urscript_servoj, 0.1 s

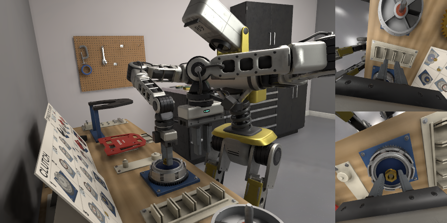R joints 98 17 -114 98 -84 68 99, 411 -37 72, 0 -1 -100, 35 94 -1, 38. L joints 104 41 -101 96 100 -88 -50, 468 181 191, 0 0 -100, 97 -25 0, 18. Torso joints 426. Base. Camera 881 531 416, -64 -74 -22, -75 66 -7
servoj([1.7178, 0.3030, -1.9902, 1.7160, -1.4742, 1.1882, 1.7209]) # right
rq_move(167) # right
servoj([1.8191, 0.7101, -1.7609, 1.6723, 1.7539, -1.5272, -0.8814]) # left
rq_move(213) # left
set_torso([0.426])
set_base([0.000, 0.000, 0.0000])

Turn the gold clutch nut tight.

servoj([1.7089, 0.3068, -1.9787, 1.7217, -1.4882, 1.1986, 1.2581]) # right
set_base([0.000, 0.000, -0.0002])
